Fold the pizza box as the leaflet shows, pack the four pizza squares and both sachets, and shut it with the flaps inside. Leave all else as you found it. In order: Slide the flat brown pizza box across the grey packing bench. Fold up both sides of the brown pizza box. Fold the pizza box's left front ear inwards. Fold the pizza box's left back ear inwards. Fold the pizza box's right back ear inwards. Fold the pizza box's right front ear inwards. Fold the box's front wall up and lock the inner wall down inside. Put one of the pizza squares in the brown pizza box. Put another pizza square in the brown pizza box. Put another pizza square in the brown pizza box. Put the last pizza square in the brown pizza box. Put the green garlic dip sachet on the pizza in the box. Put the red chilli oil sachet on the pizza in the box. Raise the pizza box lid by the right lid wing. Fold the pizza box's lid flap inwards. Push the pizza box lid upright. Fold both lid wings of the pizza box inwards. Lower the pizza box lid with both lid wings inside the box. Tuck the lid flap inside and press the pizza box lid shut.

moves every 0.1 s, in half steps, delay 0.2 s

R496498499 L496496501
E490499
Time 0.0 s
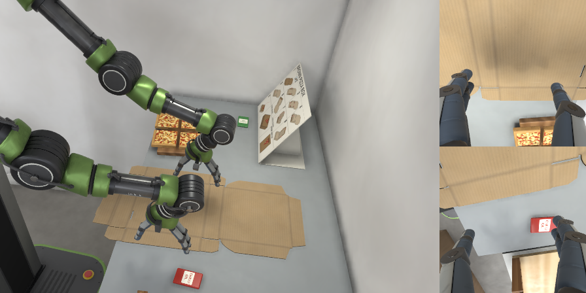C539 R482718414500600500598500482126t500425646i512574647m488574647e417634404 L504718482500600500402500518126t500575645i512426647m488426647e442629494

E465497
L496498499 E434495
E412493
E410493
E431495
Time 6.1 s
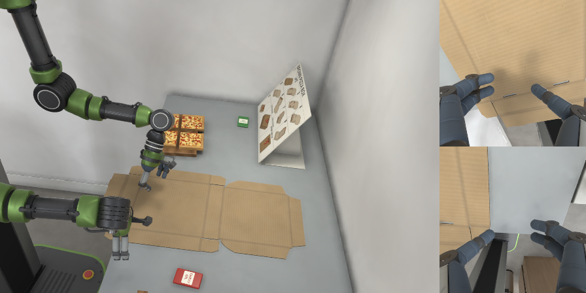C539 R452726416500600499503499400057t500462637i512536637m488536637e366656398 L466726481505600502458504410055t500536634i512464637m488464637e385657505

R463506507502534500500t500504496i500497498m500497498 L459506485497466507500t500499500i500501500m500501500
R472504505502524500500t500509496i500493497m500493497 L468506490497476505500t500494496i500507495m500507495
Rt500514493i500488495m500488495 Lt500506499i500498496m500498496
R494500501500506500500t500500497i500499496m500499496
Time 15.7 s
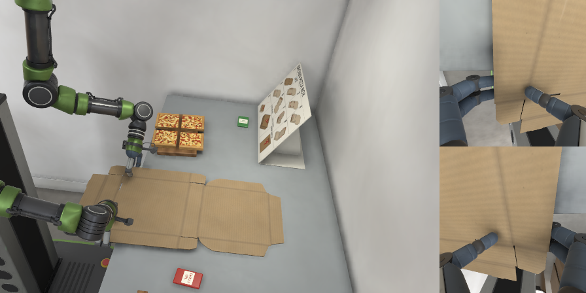C539 R436744441496598520490520402048t500470628i512534631m488536631e357659408 L442744507492598481493481402040t500525626i512468631m488467631e369660516

R501488520458498495500i500495500m500493499 L495490482539502489500t500509504m500505498
R504486524464500495500t500495503m500492499 L497488480533500488500t500509504
R509484521472500494500i500493499m500491498 L503486480527500488500i500504499m500507498
R519482519476500498500t500495502m500490497 L513486483524500492500t500508503i500505498m500507497
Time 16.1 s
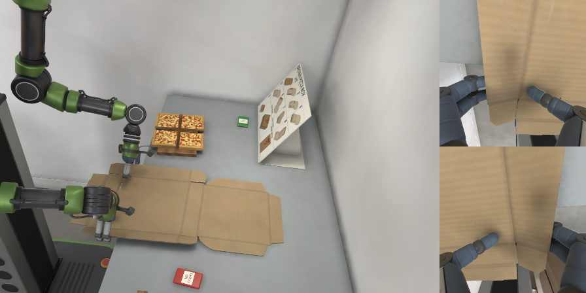C539 R436743442496600500491500400048t500471628i512535631m488536631e357659404 L442743505496600501491500400047t500530628i512466631m488465632e364659519

R541484509t500495502i500492498m500490497 L535488486m500508497
R566488503m500490497 L561490486t500503501i500504499m500505499
R590492498494500500500 L587494486506500500500t500496498i500505499
R610496496i500493497m500490496 L605496485t500491497i500507499m500507499
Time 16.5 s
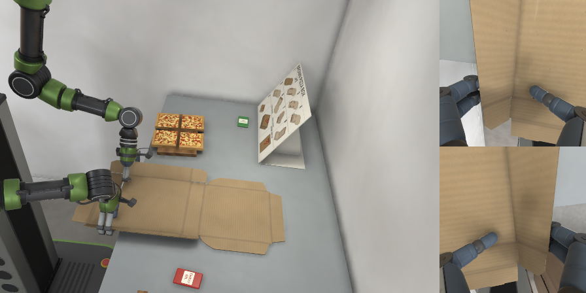C539 R439740444499599486492486401048t500468630i512533632m488534632e363660402 L444740503501599514491514401052t500535631i512466631m488466631e365659524

R616496494 L613496486t500489496i500509498m500509498
R614498492t500501500i500498499m500497499 L611496486t500493498
R596498493t500505498i500498499m500497499 L595498487t500505502i500503499m500502499
R576500495t500505498 L573500489
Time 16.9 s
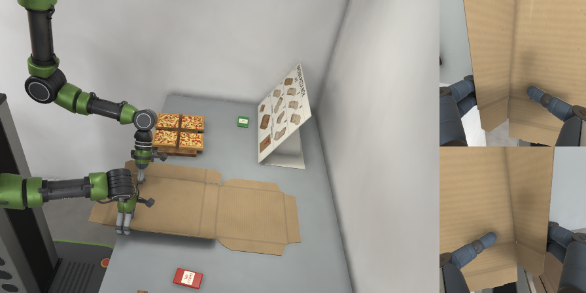C539 R455740443498599486492486401047t500467630i512531631m488531631e377663409 L460740502501599515491515402042t500526627i512467632m488467632e380662522

R546502499m500496499 L546502493i500502499m500501499
R524504500t500501500i500497499 L522504494t500507503i500503498m500502498
Rt500498501i500498500m500497500 Lt500508503m500503498
R502500502m500498500 Lt500509503i500504498
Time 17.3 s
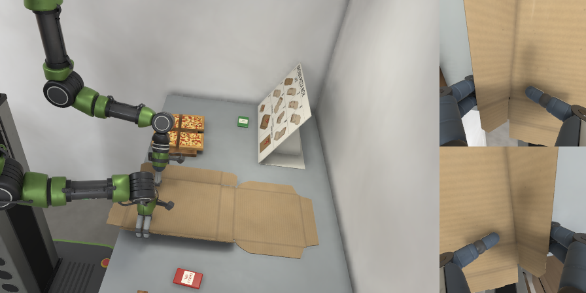C539 R467741442498599485492485401044t500472628i512533632m488533631e385663411 L472741501501599515491515401043t500527627i512467632m488467632e390663520

Rt500497502i500498500 Li500504498
Rt500497501i500498499 Lt500509504m500504498
Rt500497501i500498499m500498499 Lt500509504i500505498
Lt500509504i500505497
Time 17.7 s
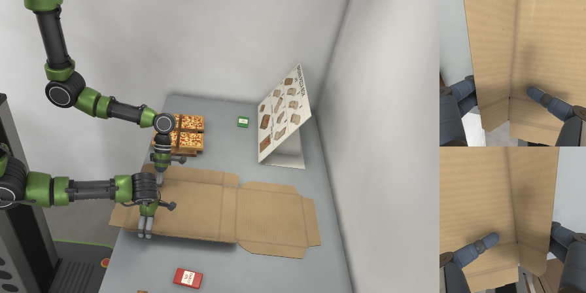C539 R467741442498599485492485402046t500471628i512534633m488534632e386663411 L473741500501599514491514401045t500530628i512467631m488467631e390663520

Rm500497499 Lt500509504
R500496504490500501500t500499501i500496499m500496499 L498498494512498499500t500510503m500504497
R500492504476498502500m500495499 L495496490528498496500t500510503i500504497
R503488510466498502500 L495492484536498496500
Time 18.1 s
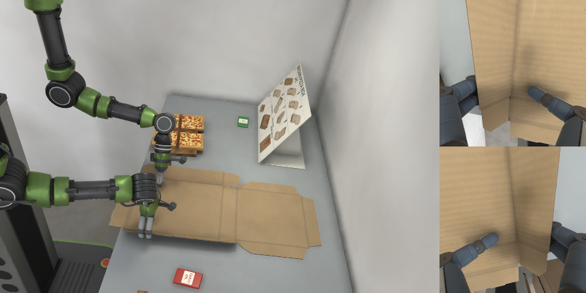C539 R468741442498599485492485402048t500470629i512535633m488535632e386663411 L473741500501599514491514401045t500531629i512469631m488469631e390663520

R503486514468498502500t500499500 L495488480536498496500i500504497
R503482520 L496486478520498499500t500510504
R502480522500500500500t500497501m500496498 L496484476502500500500i500504497
R502480526518500499500i500496498 L496484474482500501500
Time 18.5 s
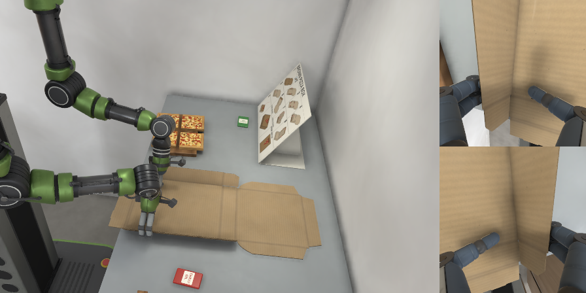C539 R468740443498596471493471405046t500472628i512535633m488535633e389662413 L472740499502596529493529404045t500532629i512469631m488469631e390663520

R502480526534500498500 L494484472470500502500
R502482528542500495500t500498501i500494497m500493497 L494484470460500503500t500505501
R502484528546500495500i500492497m500492497 L496484470456500503500t500498499
R502486528548500495500i500491496m500491496 L498486470454500503500t500493497
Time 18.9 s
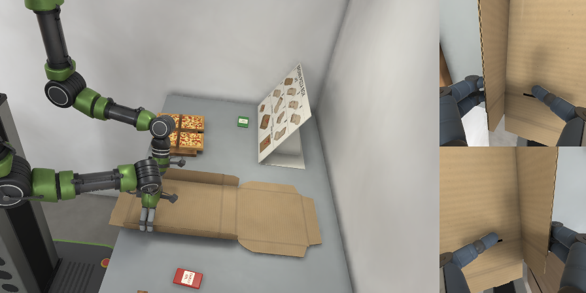C539 R468738446498598480493480402050t500469629i512537633m488537633e387663412 L472738495501598519493519402056t500540632i512467630m488467630e389663520

R504488530548500497500i500491496m500490496 L498490470452500503500t500493497i500507497m500506498
R504492528548500497500i500491497m500490497 L498496472452500503500t500495498i500508498
R504498528546500497500i500491497 L496500472454500503500m500507499
R502502526542500495500i500490497m500490497 L496508472458500503500i500509499m500509499
